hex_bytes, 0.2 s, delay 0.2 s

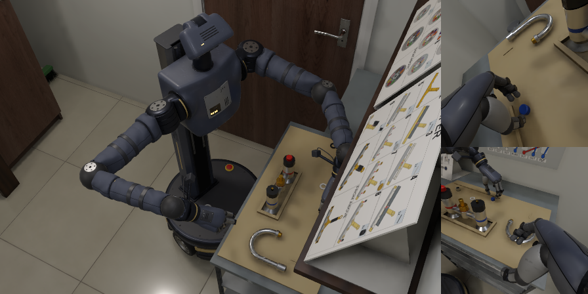R -91 1415 856, 19 86 46, 93 -1 -37, 54, tips 15 12 124, 24 81 125, 7 81 125, -10 40 66, -22 39 59. L 280 1510 930, 0 100 0, 45 0 89, 34, tips 15 -22 125, 24 -71 125, 6 -71 126, -10 -40 66, -21 -39 60. Base. Camera 1556, -5 77 63, 100 7 0

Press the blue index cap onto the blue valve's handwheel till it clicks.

8008008008008008006EC800800800800800800800800800800800800800800800807803843800800800A43800800800800800800800800800800800800800800800800800800
